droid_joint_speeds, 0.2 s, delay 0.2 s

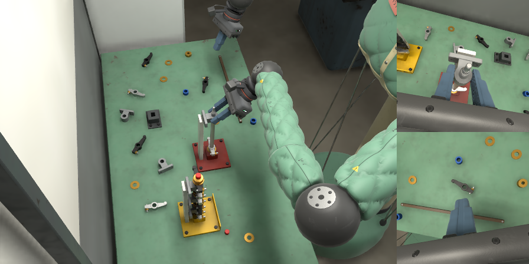R joints 91 77 -124 133 44 -48 -127, 562 -358 941, 40 15 -90, 34 -94 0, 0. L joints 81 30 -110 126 24 -87 -73, 656 -2 996, 72 0 -70, -1 -100 0, 27. Torso joints 820. Base. Camera 856 728 1981, -12 -56 -82, -98 20 0

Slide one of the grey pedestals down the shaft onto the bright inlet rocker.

[-0.01, 0.00, 0.00, 0.00, -0.01, 0.00, 0.01, 1.00, -0.22, -0.09, -0.20, -0.26, -0.29, 0.16, 0.14, 1.00, 0.004, 0.000, 0.000, 0.00]
